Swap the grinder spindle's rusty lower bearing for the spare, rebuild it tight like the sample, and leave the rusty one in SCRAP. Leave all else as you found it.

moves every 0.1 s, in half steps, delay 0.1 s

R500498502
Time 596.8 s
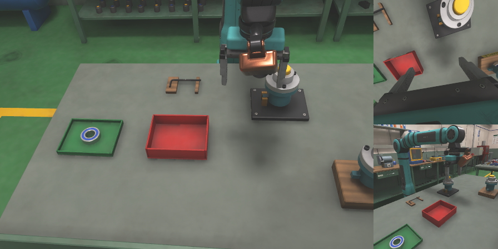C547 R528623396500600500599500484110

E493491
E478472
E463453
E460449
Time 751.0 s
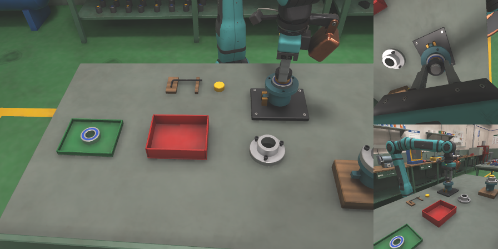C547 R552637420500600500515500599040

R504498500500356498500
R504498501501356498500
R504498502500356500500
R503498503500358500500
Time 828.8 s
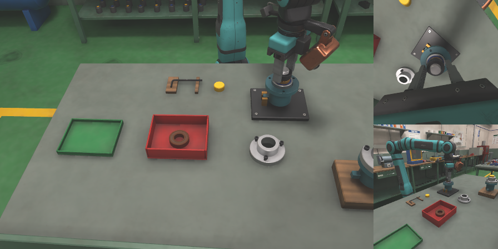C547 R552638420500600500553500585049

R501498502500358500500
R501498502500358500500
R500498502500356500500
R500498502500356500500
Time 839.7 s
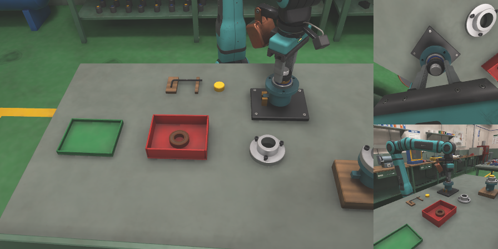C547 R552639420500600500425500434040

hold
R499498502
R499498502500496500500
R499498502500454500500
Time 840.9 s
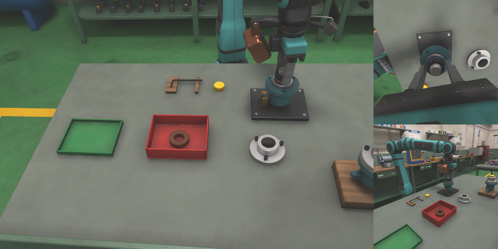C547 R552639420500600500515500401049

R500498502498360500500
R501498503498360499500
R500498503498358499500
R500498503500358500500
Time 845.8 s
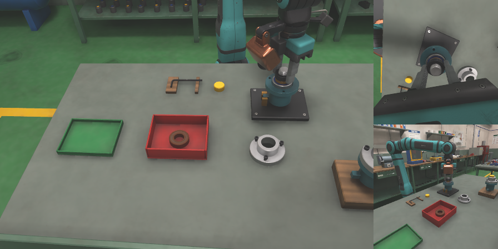C547 R552639420500600500546500411040

R499496502500538500500
R499496502500530500500
R499496502500522500500
R500498502500500500500
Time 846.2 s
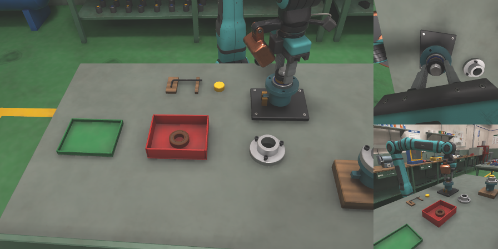C547 R552639420500600500525500403040

hold
hold
hold
hold
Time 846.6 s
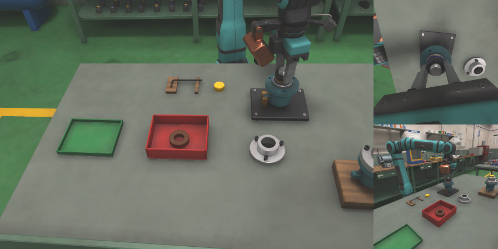C547 R552639420500600500523500403040

R500498502500496500512
hold
hold
R500484502
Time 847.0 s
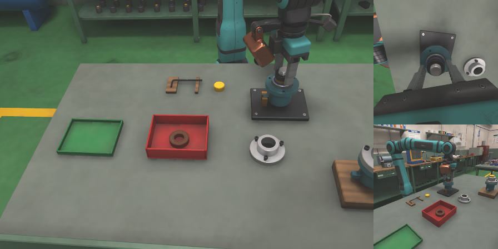C547 R552639420500600500524500403052

R500462502500500500500
R495442486
R485434461500502500506
R475456428
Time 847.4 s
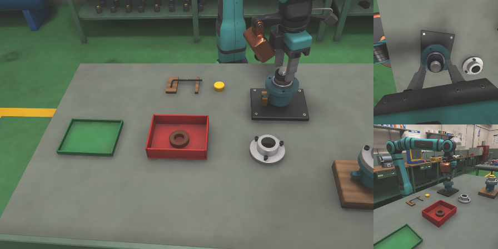C547 R552633419500600500525500403052

R465492400500502500503
R460530387500502500500
R460556387498502500504
R461572392498502501500
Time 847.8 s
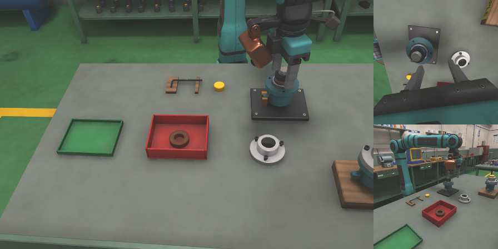C547 R547631405500600501524501403061

R461578396498502501500
R465576405
R471570423498502500500
R481556448
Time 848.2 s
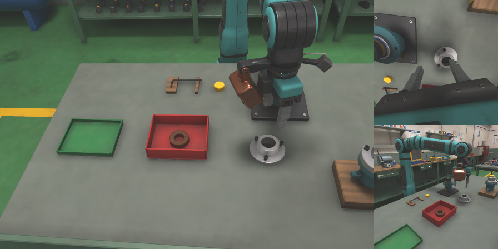C547 R541644387500600500523500403065

R490540473
R496524489
hold
hold
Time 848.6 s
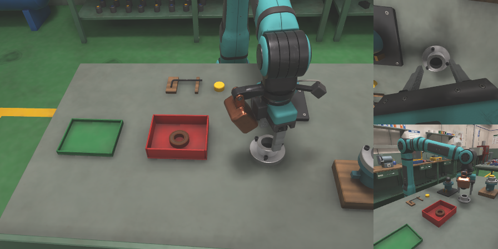C547 R538652380500600500522500402065

hold
R500500502
R500510502
R500524502
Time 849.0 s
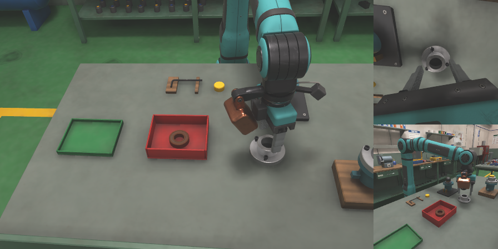C547 R538653379500600500522500402065

R500532502
R500534502
R500528502
R500520502
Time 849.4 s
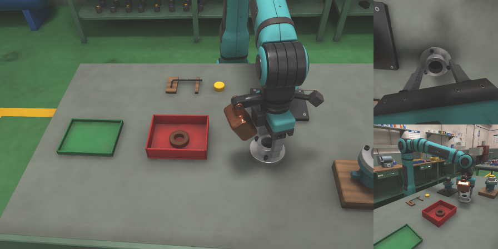C547 R538658379500600500522500402065

R500510502
hold
hold
R500498502500500500460
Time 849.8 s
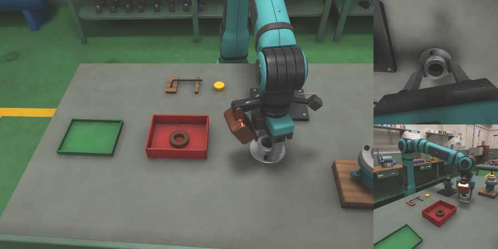C547 R538660379500600500522500402065

R500498502500500500460
R500498502500500500460
R500498502500500500490
R500498502500500500490
R500498502500500500490
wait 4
R501476506
R501450513500498500500
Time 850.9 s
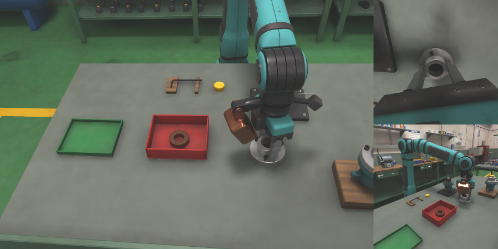C547 R538660380500600500522500402052

R509418533500496500500
R517396553500492500500
R524386573500490500500
R529384583500488500500
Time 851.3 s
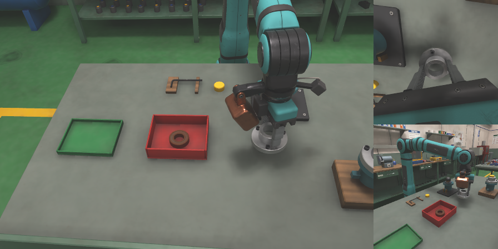C547 R539650384500600500524500403052

R532390591500486500500
R533398597500486500500
R536416607502484501500
R538436616502484501500
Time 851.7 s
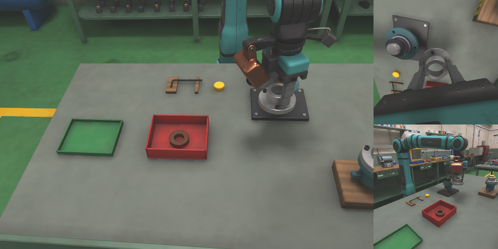C547 R545631398500600499531500405052

R538464609502484501500
R531486593501486498500
R520504562
R511514535
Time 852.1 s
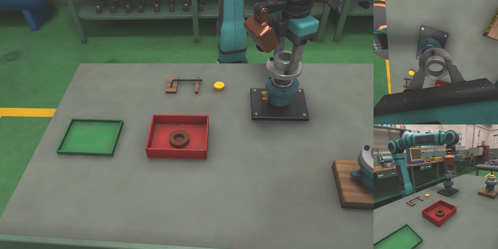C547 R551624416499600500540500408052

R505512513500498500500
hold
hold
hold
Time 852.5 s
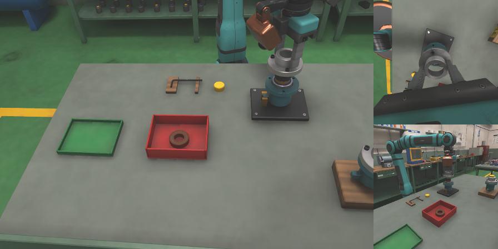C547 R552626420500600500542500409052

R501508503
R504520502
R504534502
R504544502
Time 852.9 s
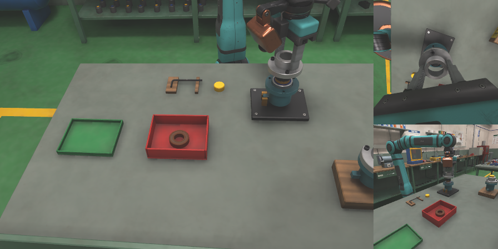C547 R552628420500600500542500409052

R501548503
R498546504
R499536502
R499526502
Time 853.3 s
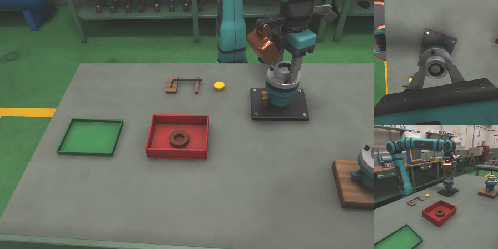C547 R553636420500600500542500409052

hold
R501506503
hold
hold
R499496502
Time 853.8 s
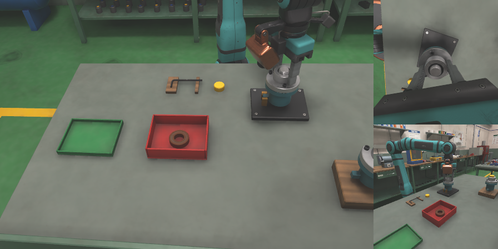C547 R553639420500600500542500409052

hold
hold
hold
R501498503500500500514
hold
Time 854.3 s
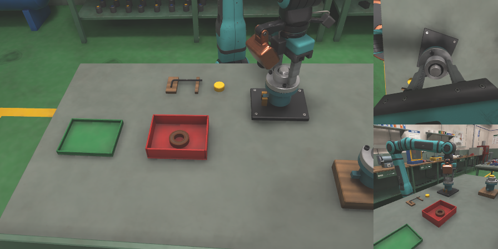C547 R553639420500600500542500409052

hold
hold
R499492502
R499474502
R491454505500502500497
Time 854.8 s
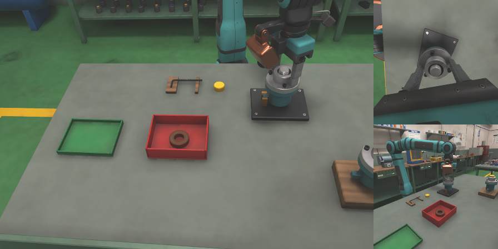C547 R553638420500600500542500409066

R471442515500508500500
R444446527500514500494
R416472541500518500500
R395500549500522500495
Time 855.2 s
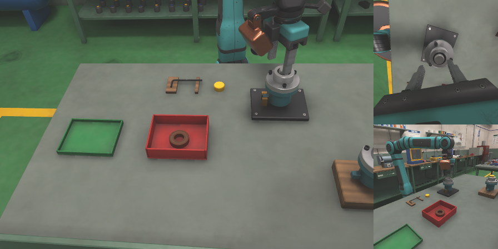C547 R545630423500600500536500407057

R386520552500524500500
R384528555499526502495
R383532554499526502500
R382532554499526502495
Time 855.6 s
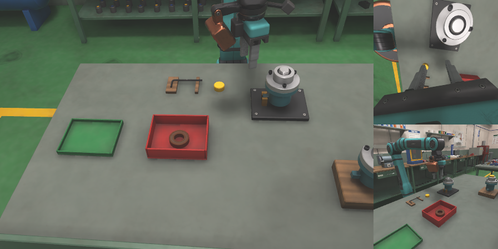C547 R528633431501600500524500403047

R383534554500526502500
R382534553502526502495
R383534555500526502500
R383534556500526502495
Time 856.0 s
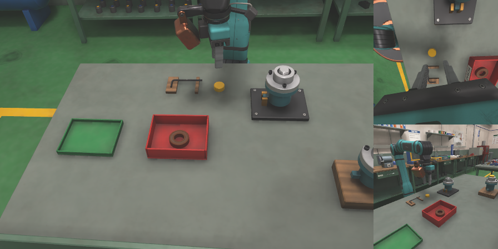C547 R508639440501600500509500400037

R384536554500526502500
R394540549502524502500
R418546539502518502500
R447548526
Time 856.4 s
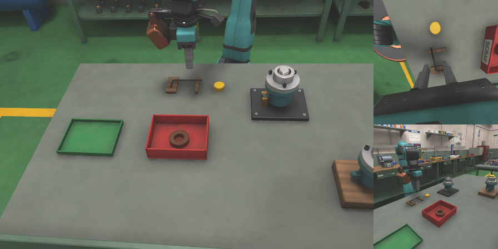C547 R488646449501600500493500400032

R473540514500506504500
R489528507500502502497
hold
R500506502500500500497
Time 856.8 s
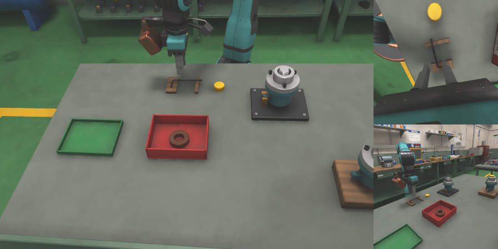C547 R485652450500600500491500400029

hold
hold
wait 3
R502516502500500500497
R504536502
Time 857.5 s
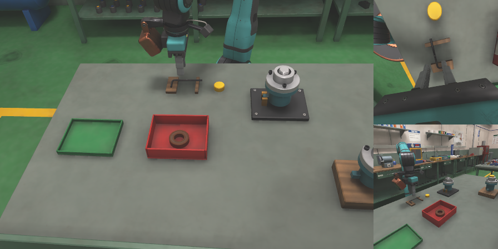C547 R485652450500600500491500400029

R504552502500500500497
R504556502
R504546502498500500497
R504532502
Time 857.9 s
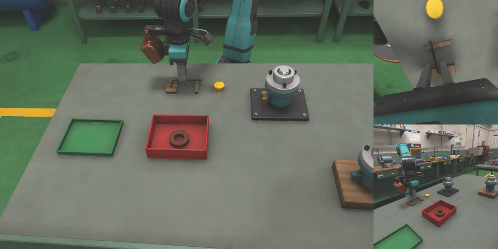C547 R485660450500600501491501400023

R502516502500500500497
hold
R500502502500500500497
hold
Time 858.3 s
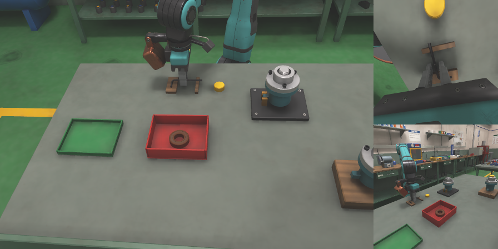C547 R486664450500600500491500400017

R500498502500500500497
hold
R500498502500500500497
hold
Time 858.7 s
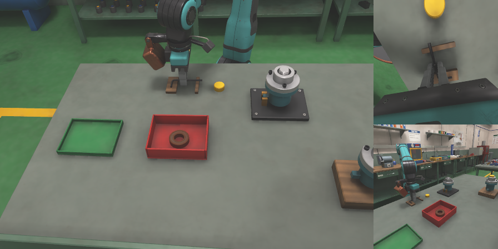C547 R486664450500600500491500400011

R500498502498500500497
hold
hold
hold
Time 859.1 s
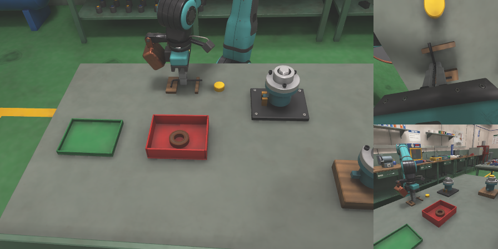C547 R486664450500600500491500400005

hold
R502478504502500500507
R503460506506500499500
R502456518518500500500
R501466528530500497500
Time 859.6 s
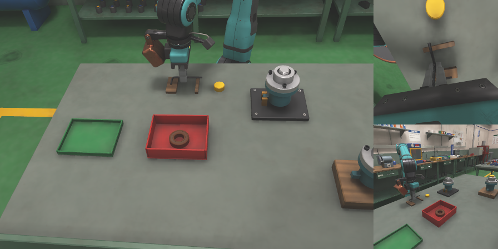C547 R486661451500600502491502400005

R502480538542500496500
R502488540546500496500
R504494542548500495500
R504494544548500495500
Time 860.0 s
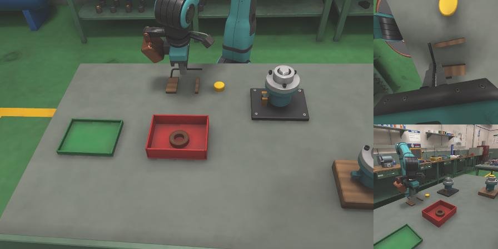C547 R486657457502596527491527404005

R504494544550500495500
R504494542548500495500
R503504532546500496500
R500514522540500496500
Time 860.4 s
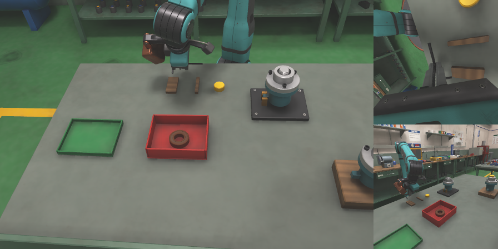C547 R487657463504587549492550414005

R501520512530500497500
R500518504518500498500
R501510494502500500500
R498500484490500501500
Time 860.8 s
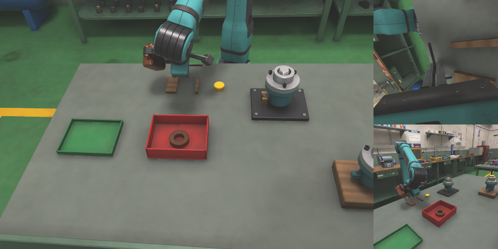C547 R487660465506577563493563423005

R498492480474500502500
R498488482462500504500
R500488484456500504500
R501488486454500504500
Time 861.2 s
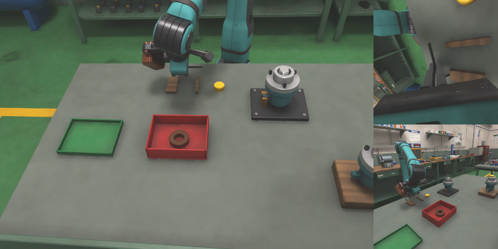C547 R486659461504588548492548413005

R499490484452500504500
R498492482452500505500
R498492482452500505500
R498492484454500506500
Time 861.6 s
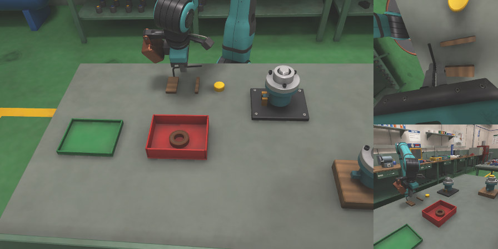C547 R486658459503596526491527404005

R499494486462500506500
R499494490470500505500
R498498498479500510500
R497502506486498519500
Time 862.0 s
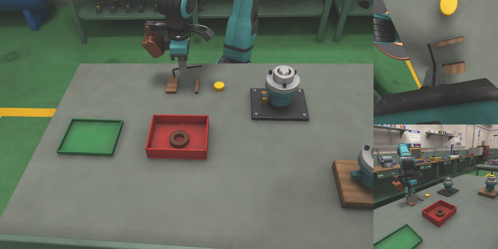C547 R486657456500600506490506401005

R495508511493500531500
R493512509500500540500
R491514507502500544500
R490514503504500544500
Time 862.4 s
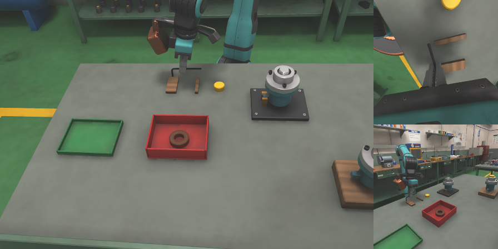C547 R485659458482598502490500400004

R494514503501498534500
R496514500500498522500
R498510502501500512500
R498506502500500504500
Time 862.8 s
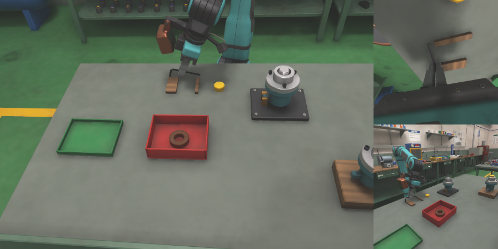C547 R484661458463593503491500400005

hold
hold
hold
R500500500500500500510
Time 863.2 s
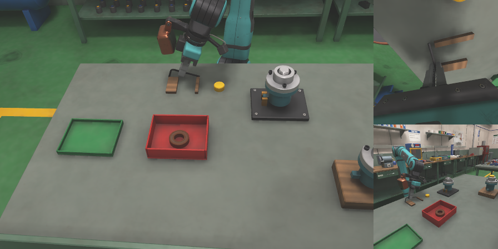C547 R484662458462593503491500400004

R500500500500500500508
hold
hold
R494496503500500498500
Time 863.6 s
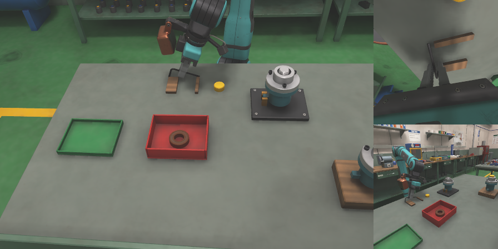C547 R484662458462593503491500400012

R482492504500500496500
R470490505499500494500
R464488505499500492500
R468490505499500492500
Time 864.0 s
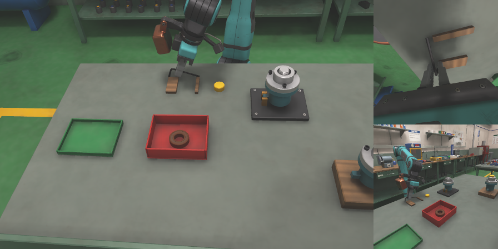C547 R480661458465593503491500400012

R474492504
R484494501
hold
R496496502500500500500
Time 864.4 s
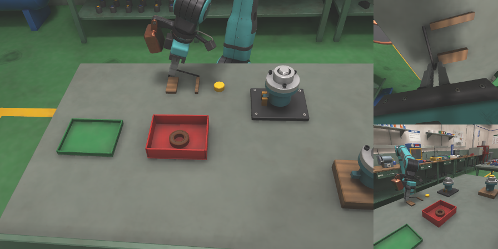C547 R476660458467595503491500400012

hold
R500498502500500500488
hold
hold
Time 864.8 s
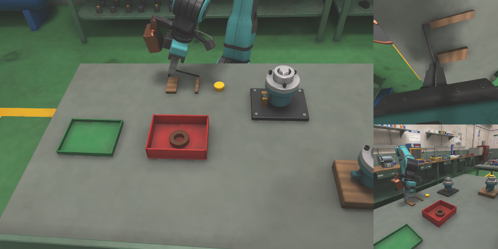C547 R476660459468595503491500400004

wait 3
R500478502
R504456500500496498500
R519434490500472496500
R536428479501440494500
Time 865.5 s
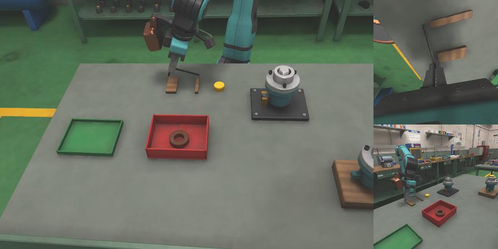C547 R476656458468595502492500400004

R559436467502406492500
R572448459502384490500
R582460457504372491500
R586464456504366491500
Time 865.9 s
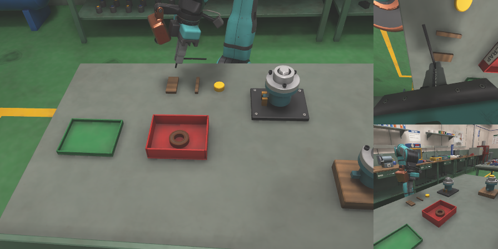C547 R484646454473596491536501407004

R588466458505364492500
R588466459508364491500
R587468460511364495500
R587466459511364495500
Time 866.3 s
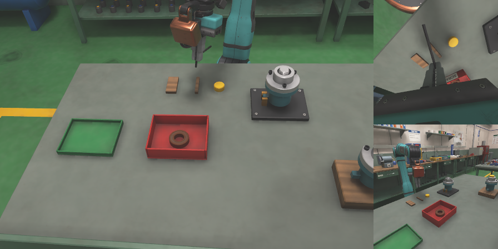C547 R499641446490597480591501459004

R586466462512364497500
R585466464512364500500
R583466466510366502500
R582468466509366504500
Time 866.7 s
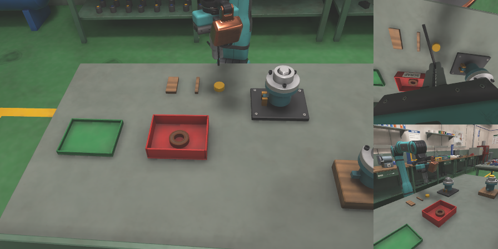C547 R513635440505599485593501537004

R579466465507364507500
R579466465506364508500
R578466465504364509500
R578466464504366509500
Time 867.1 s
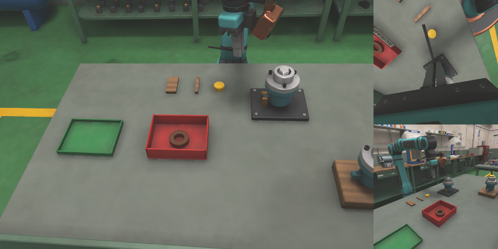C547 R528629433508600497530501595004

R576468464500368510500
R572472465500376510500
R556492474499400508500
R540512481499428504500
